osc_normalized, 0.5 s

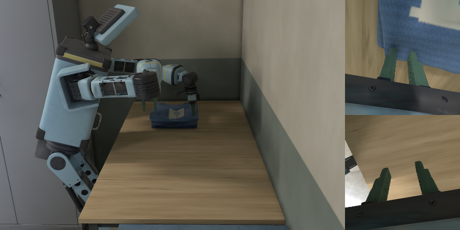R 340 -129 232, 1 8 -100, 98 -20 -1, 44. L 618 164 83, 9 -3 -100, 18 98 -1, 20. Base. Camera 213 -1871 831, 13 93 -34, 99 -15 -3

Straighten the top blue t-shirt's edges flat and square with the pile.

[0.000, 0.000, 0.000, 0.000, 0.000, 0.000, 0.21, -0.208, 0.157, 0.408, 0.019, 0.086, 0.005, 0.15, 0.000, 0.000, 0.000]
